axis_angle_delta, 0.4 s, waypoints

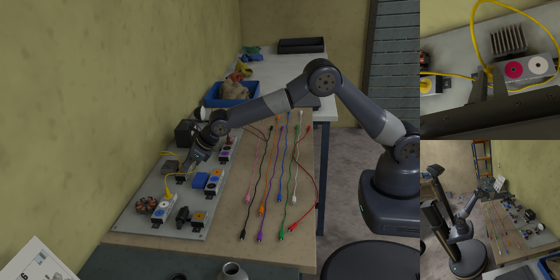R 778 138 49, 65 6 -76, 8 -100 -1, 12. Base. Camera 372 1089 684, 26 -85 -46, -96 -24 -11

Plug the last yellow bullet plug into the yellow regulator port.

position: 0.0 0.0 0.2; rotation: -0.57 0.82 0.00 0.1; gripper: 2.7
base: 0.0 0.0 0.0
